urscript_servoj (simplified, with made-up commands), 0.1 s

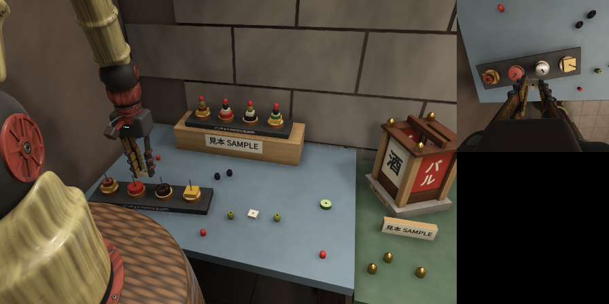R joints -25 28 41 91 -2 20 22, 498 220 130, 0 -1 -100, 8 -100 1, 24. Torso joints 416. Base. Camera -76 -282 685, 75 32 -58, 36 -93 -5
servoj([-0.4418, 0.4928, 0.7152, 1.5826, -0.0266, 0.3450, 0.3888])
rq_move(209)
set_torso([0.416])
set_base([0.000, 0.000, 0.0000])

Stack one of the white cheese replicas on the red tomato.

servoj([-0.5001, 0.5249, 0.6939, 1.5370, 0.0081, 0.3743, 0.3365])
rq_move(220)
set_base([0.000, 0.000, 0.0001])
